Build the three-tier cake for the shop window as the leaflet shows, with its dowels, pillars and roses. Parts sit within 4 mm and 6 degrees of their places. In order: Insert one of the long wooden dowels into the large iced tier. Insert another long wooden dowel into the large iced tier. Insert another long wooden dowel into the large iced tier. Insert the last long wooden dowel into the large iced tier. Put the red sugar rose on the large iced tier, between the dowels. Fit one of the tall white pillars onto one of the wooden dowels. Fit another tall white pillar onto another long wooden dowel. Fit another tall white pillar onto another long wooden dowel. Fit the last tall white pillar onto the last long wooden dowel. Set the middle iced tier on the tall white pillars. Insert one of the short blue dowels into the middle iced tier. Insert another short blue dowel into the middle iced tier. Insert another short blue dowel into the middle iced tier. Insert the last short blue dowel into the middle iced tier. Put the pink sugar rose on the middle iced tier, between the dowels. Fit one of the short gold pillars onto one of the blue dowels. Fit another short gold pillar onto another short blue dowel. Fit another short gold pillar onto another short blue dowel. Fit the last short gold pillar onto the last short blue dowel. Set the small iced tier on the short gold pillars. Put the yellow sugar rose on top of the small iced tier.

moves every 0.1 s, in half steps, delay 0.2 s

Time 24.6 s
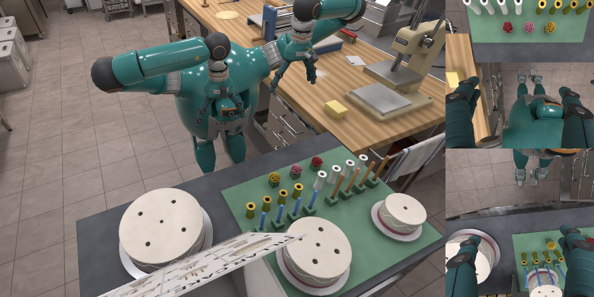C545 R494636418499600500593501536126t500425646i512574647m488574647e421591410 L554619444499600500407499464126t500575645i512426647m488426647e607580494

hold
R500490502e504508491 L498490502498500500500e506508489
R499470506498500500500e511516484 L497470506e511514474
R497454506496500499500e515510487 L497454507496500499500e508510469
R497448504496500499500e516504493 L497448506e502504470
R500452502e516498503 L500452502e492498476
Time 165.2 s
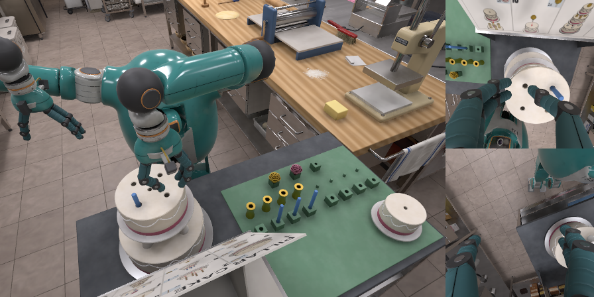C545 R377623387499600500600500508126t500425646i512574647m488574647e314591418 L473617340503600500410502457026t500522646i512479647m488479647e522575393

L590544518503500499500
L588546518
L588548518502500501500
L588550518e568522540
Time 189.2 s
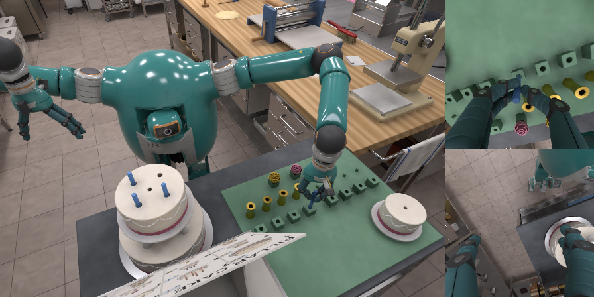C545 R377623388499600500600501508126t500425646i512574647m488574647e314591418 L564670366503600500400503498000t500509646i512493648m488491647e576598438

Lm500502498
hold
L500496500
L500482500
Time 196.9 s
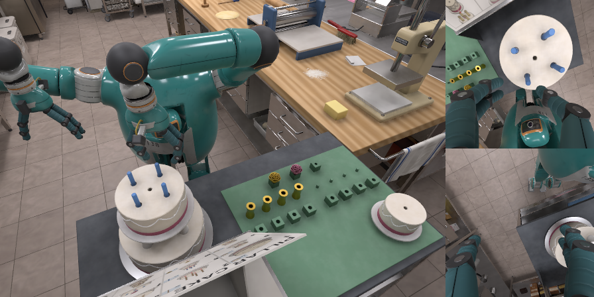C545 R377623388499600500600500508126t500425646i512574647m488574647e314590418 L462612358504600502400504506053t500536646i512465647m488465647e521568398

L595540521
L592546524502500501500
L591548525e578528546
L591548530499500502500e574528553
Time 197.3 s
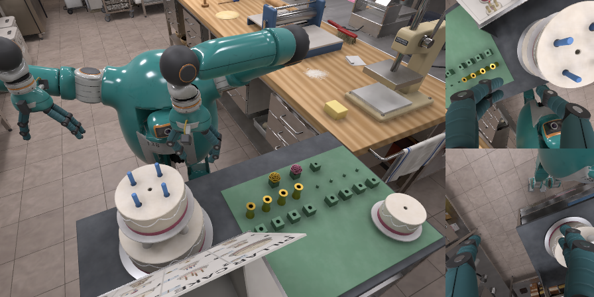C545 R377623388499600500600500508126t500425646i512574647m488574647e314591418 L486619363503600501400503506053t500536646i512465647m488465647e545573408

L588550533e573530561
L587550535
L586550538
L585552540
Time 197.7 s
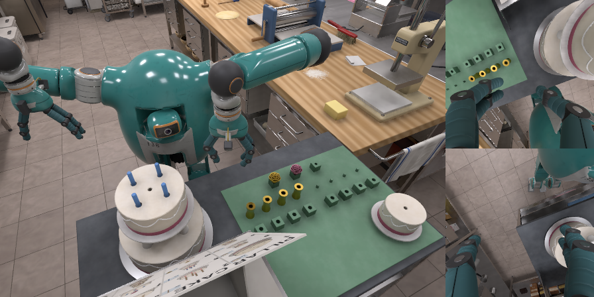C545 R377623388500600500600500508126t500425646i512574647m488574647e314590418 L506630369502600501400502506053t500536646i512465647m488465647e561580421

L581550541499500502500
L579552544
L580554547
L580554549
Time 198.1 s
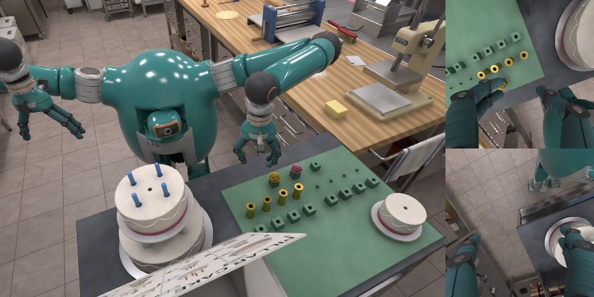C545 R377623387500600500600500508126t500425646i512574647m488574647e314591418 L524641378501600500400501506053t500536646i512465647m488465647e572589437

L575552549
L574554553
L573556555499500502500
L571556554
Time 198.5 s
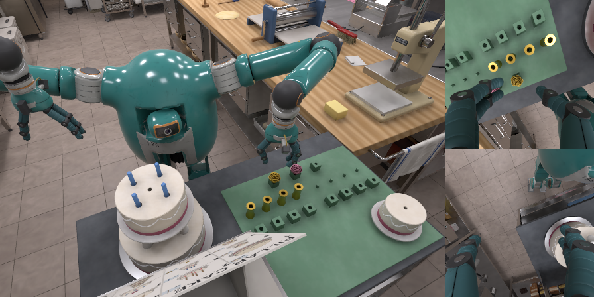C545 R377623388500600500600500508126t500425646i512574647m488574647e314591418 L540652387501600500400501506053t500536646i512465647m488465647e577595452

L565556552e496526574
L556558548e495524562
L537550532500502500500
L521538517
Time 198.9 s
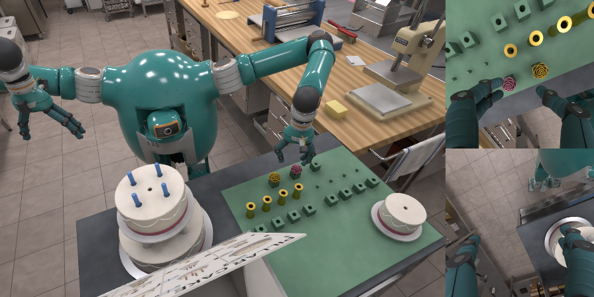C545 R377623388499600500600500508126t500425646i512574647m488574647e314591418 L557667401500600500400500505054t500536646i512465647m488465647e577602474

L508522507
L502508501
hold
hold
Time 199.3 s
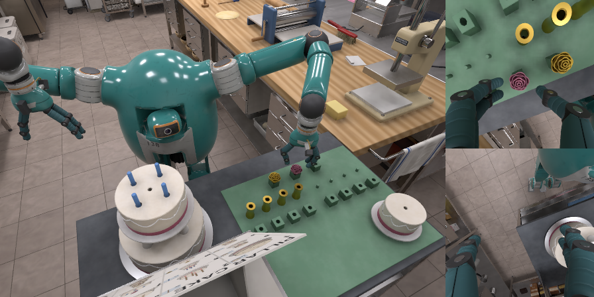C545 R377623387499600500600501508126t500425646i512574647m488574647e314590418 L561673404500600500400500506054t500536646i512465647m488465647e577603476

L502516501t500495500i500505500m500504500
L501534503500498500500m500505500
L501542503t500494500i500506500m500505500
L502536501500500500500t500494500i500506500m500506500
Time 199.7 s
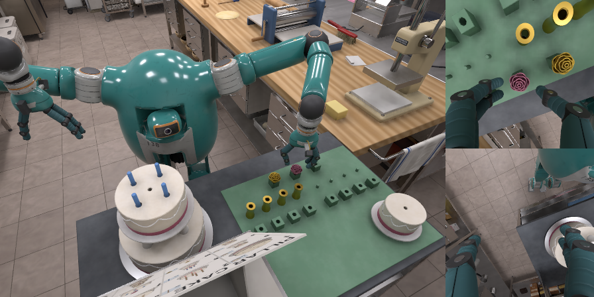C545 R377623388499600500600501508126t500425646i512574647m488574647e314590418 L561675404500600500400500506052t500535646i512466647m488466647e577602476

L500522500t500494500i500506500m500506500
Lt500494500i500506500m500506500
Lt500494500i500506500m500506500
Lt500499500i500501500m500506500
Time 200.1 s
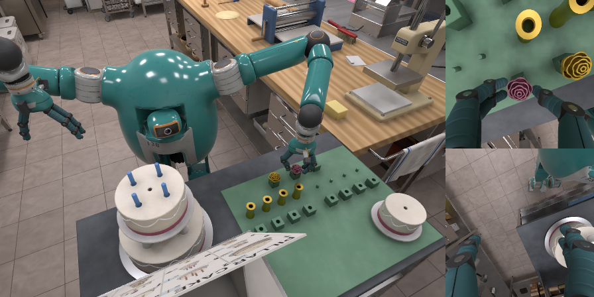C545 R377623387499600500600501508126t500425646i512574647m488574647e314590418 L561682404500600500400500505037t500527646i512473647m488473647e577602474

Lt500496499i500503499m500502499
Lt500492497i500506498m500504498
Lt500488496i500508497m500506497
Lt500491497i500507498m500505498
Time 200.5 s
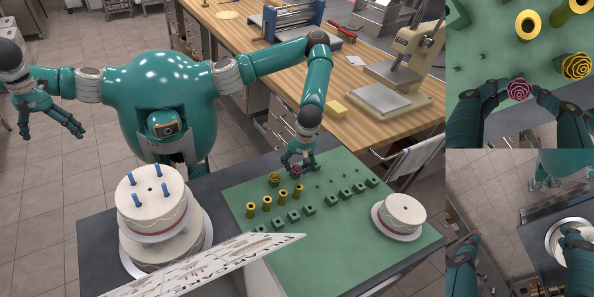C545 R377623388499600500600501508126t500425646i512574647m488574647e314590418 L561682404500600500400500505034t500526647i512475647m488476647e577602474

Lm500505499
hold
L502498501
L502482501
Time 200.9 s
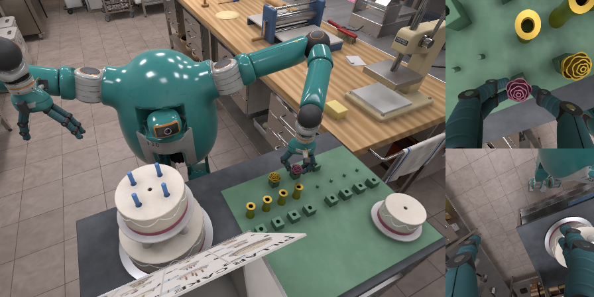C545 R377623388499600500600501508126t500425646i512574647m488574647e314590418 L561682404500600500400500505032t500525646i512476647m488476646e577602474

L501464498
L497450497
L492444493500498500500
L475440477500496500500
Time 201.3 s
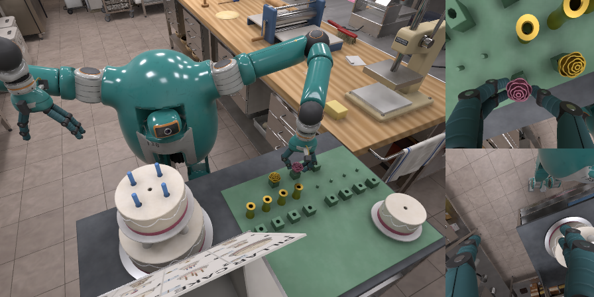C545 R377623387499600500600501508126t500425646i512574647m488574647e314590418 L561678404500600500400500506032t500525646i512476647m488476647e577602475

L455436461500496500500
L442438451502494501500
L433440446502492501500
L428440443500492500500m500506498
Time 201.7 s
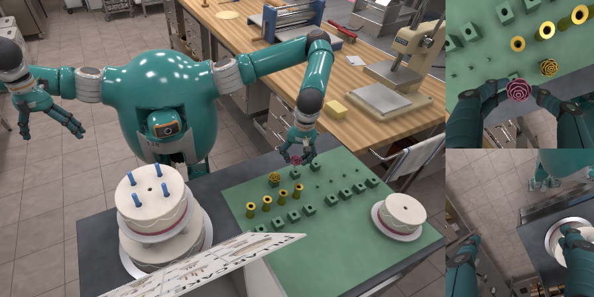C545 R377623388499600500600501508126t500425646i512574647m488574647e314590418 L554663398500600500400500503032t500525646i512476647m488476647e578600467

L427442445500490500500
L428444448500490500500
L426444449500490500500t500491498e474464419
L425446451500490500500e468460418
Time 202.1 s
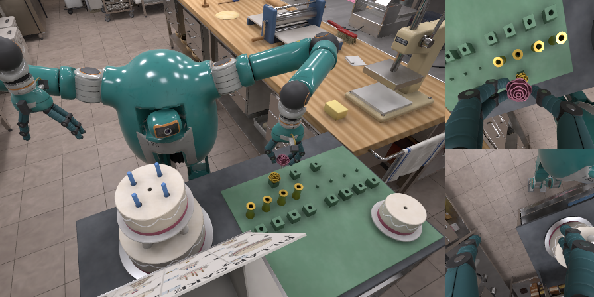C545 R377623388499600500600501508126t500425646i512574647m488574647e314590418 L540652388500600500400500497032t500525646i512476647m488476646e577595452

L423444450500490500500e463460421
L422448452499490502500e457462425
L420444453497490501500
L419446455500490500500
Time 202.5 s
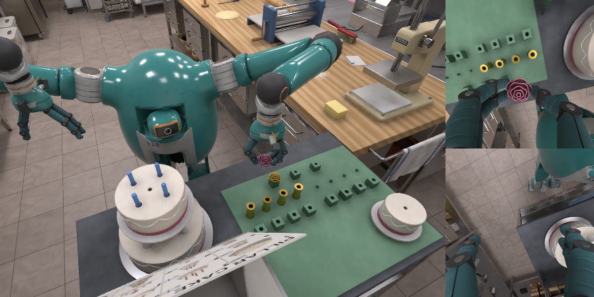C545 R377623388499600500600501508126t500425646i512574647m488574647e314590418 L521638375500600501401500488032t500525646i512476647m488476646e568585430

L416446456500490500500
L417448459500490500500
L415448460497490501500e430462449
L414448462497488501500
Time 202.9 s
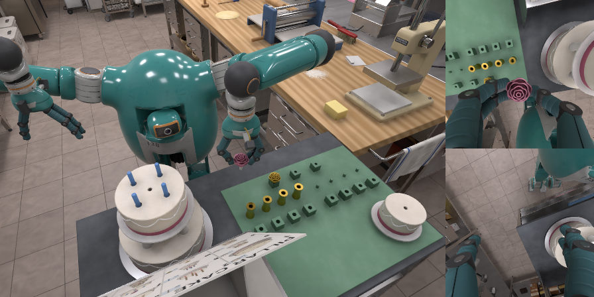C545 R377623388499600500600501508126t500425646i512574647m488574647e314590418 L506627367500600501402500482032t500525646i512476647m488476646e558579418

L413448463500488500500
L410448466500490500500
L411450469498492499500
L410452471498492499500
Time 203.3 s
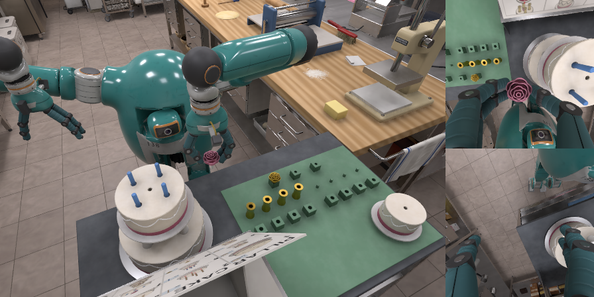C545 R377623388499600500600501508126t500425646i512574647m488574647e314591418 L484614357500600501404500473032t500525646i512476647m488476646e536570404

L410460473499492502500t500490497i500508498m500506499e404480475
L416480478499492502500i500509498
L424504480498494499500t500489497m500507499
L439536485498496499500
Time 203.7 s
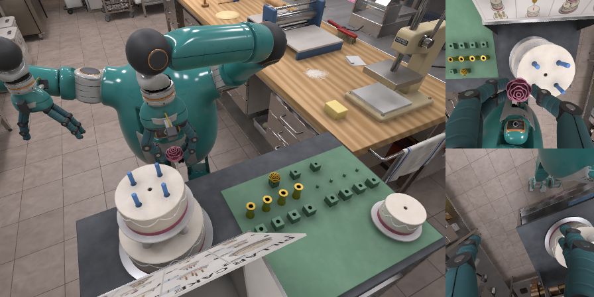C545 R377623388499600500600501508126t500425646i512574647m488574647e314591418 L467605352500600501405500467032t500525646i512476647m488476646e520567399

L455556489499496502500
L474556494
L486544499
L494522500
